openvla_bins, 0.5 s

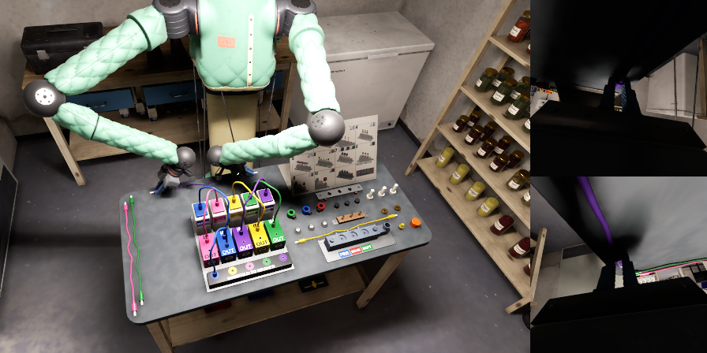R -451 57 1478, -63 63 45, 31 74 -60, 13. L -66 -18 1582, 62 32 72, -31 -74 60, 13. Base. Camera 1210, 8 -65 -76

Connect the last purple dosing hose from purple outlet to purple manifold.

134 96 92 129 129 127 1 129 98 91 128 127 129 0 128 128 128
